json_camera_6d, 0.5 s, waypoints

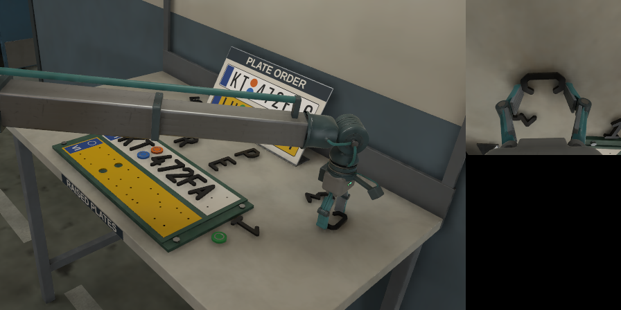R 239 149 1172, -7 86 51, -64 35 -68, 73. Camera 710, 7 -86 -51
{"arm": {"position": [0.239, 0.149, 1.172], "rotation": [0.761, 0.378, -0.526, -0.644, 0.350, -0.680], "gripper": 0.073}}

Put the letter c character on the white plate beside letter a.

{"arm": {"position": [0.232, 0.120, 1.156], "rotation": [0.823, 0.341, -0.455, -0.564, 0.386, -0.730], "gripper": 0.064}}
